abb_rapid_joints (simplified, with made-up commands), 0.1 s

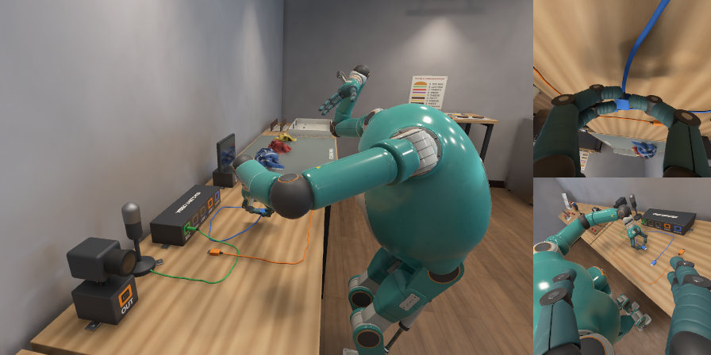R joints 52 68 57 143 -45 96 -38, 231 -211 399, 40 77 -50, 71 -60 -37, 126, tips 0 -75 146, 12 74 147, -12 74 147. L joints 83 56 -64 99 -79 69 50, 467 70 44, -14 -44 -89, 99 -12 -10, 11, tips 0 17 131, 12 -8 131, -12 -14 132. Torso joints 430. Base. Camera 269 982 518, 19 -92 -34, -98 -20 0
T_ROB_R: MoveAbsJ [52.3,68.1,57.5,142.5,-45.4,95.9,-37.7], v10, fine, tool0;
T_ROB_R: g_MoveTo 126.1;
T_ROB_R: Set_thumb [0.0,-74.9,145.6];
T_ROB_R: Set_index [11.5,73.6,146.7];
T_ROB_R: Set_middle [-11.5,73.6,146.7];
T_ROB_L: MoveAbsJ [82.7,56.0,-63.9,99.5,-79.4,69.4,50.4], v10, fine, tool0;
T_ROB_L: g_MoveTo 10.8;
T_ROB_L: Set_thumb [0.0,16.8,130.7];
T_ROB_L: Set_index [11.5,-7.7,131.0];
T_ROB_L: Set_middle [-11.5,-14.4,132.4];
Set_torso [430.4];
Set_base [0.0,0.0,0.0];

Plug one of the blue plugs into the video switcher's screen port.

T_ROB_R: MoveAbsJ [52.2,68.0,57.5,142.6,-45.4,95.9,-37.7], v10, fine, tool0;
T_ROB_L: MoveAbsJ [83.9,56.1,-66.1,103.0,-85.6,62.9,69.0], v150, fine, tool0;
T_ROB_L: g_MoveTo 0.0;
T_ROB_L: Set_thumb [0.0,-3.2,117.1];
T_ROB_L: Set_index [11.5,8.1,121.5];
T_ROB_L: Set_middle [-11.5,3.4,121.8];
Set_base [-0.2,0.1,0.0];
